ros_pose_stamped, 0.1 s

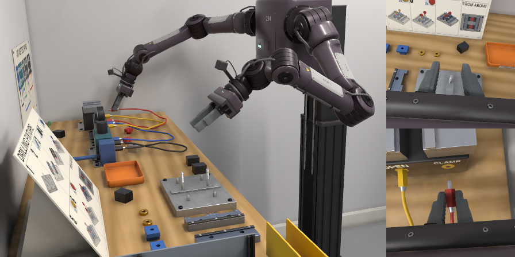R 650 -547 917, 49 0 -87, 0 -100 0, 15. L 522 419 1058, 82 0 -58, 0 -100 0, 34. Base. Camera 826 1514 1358, -25 -93 -26, -96 27 -4
right_pose: {position: {x: 0.6503, y: -0.5473, z: 0.9170}, orientation: {x: -0.967, y: 0.002, z: -0.256, w: 0.000}}
right_gripper: {position: 0.0148}
left_pose: {position: {x: 0.5216, y: 0.4187, z: 1.0580}, orientation: {x: 0.888, y: 0.003, z: 0.459, w: 0.000}}
left_gripper: {position: 0.0344}
base: {forward: 0.0000, left: 0.0000, turn_left: 0.000}

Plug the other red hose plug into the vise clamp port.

right_pose: {position: {x: 0.6556, y: -0.5469, z: 0.9075}, orientation: {x: -0.966, y: 0.002, z: -0.258, w: -0.002}}
right_gripper: {position: 0.0000}
left_pose: {position: {x: 0.5210, y: 0.4187, z: 1.0584}, orientation: {x: 0.888, y: 0.003, z: 0.460, w: 0.001}}
base: {forward: -0.0003, left: 0.0000, turn_left: 0.000}
